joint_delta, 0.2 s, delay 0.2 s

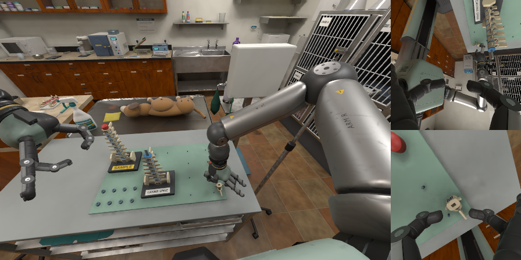R joints 110 28 -128 123 -64 5 -57, 394 -177 48, -9 -12 -99, -55 -82 15, 42, tips 0 -31 129, 23 102 129, 0 29 131, -23 101 131. L joints 146 65 -130 110 -70 72 -60, 387 237 368, -34 -69 -64, 90 -44 0, 34, tips 0 27 129, 23 -103 129, 0 -25 131, -23 -100 131. Torso joints 784. Base. Camera 137 -14 637, 73 -14 -67, -18 -98 0

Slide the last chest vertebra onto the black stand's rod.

R438502509471493454482497t500503500i500500500m500498500r500502498 L500501500501501499501501t500500500i500500500m500500500r500497497 B500500500
